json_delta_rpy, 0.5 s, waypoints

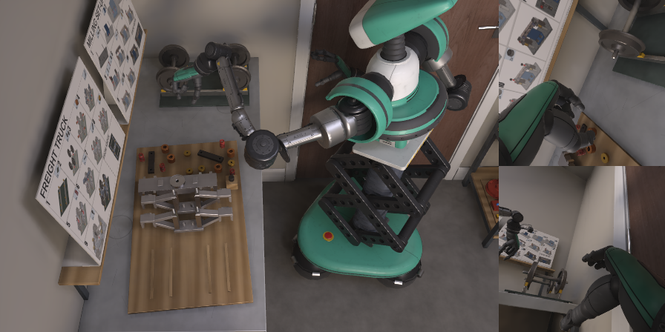R 363 -97 35, 70 69 -15, 29 -9 95, 96, tips 15 -12 123, 21 106 124, 4 106 125, -13 107 122, -28 104 102. L 573 391 158, -6 31 -95, -97 -22 -1, 24, tips 15 -19 124, 16 -72 125, 6 -44 74, -9 -40 66, -21 -39 60. Base. Camera -288 1189 1299, 37 -48 -79, -80 -60 -1

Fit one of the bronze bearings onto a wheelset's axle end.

{"right": {"position": {"x": 0.1, "y": 0.0, "z": 0.1}, "thumb": {"thumb_x": 0.0, "thumb_y": 0.1, "thumb_z": 0.0}, "index": {"index_x": 0.0, "index_y": -0.1, "index_z": 0.0}, "middle": {"middle_x": 0.0, "middle_y": -0.1, "middle_z": 0.0}, "ring": {"ring_x": 0.0, "ring_y": -0.1, "ring_z": 0.0}, "little": {"little_x": 0.0, "little_y": -0.1, "little_z": 0.0}}, "left": {"position": {"x": 1.0, "y": 118.8, "z": -77.7}, "rotation": {"roll": 12.6, "pitch": 3.5, "yaw": -6.9}, "grip": 0.22, "thumb": {"thumb_x": -0.1, "thumb_y": -2.5, "thumb_z": -0.2}, "index": {"index_x": -1.0, "index_y": -0.1, "index_z": 0.1}, "middle": {"middle_x": 0.3, "middle_y": 0.0, "middle_z": 0.6}, "ring": {"ring_x": -1.1, "ring_y": 0.0, "ring_z": -0.2}, "little": {"little_x": -0.8, "little_y": 0.0, "little_z": -0.1}}, "base": {"forward": 0.0, "left": -0.1, "turn_left": 0.0}}
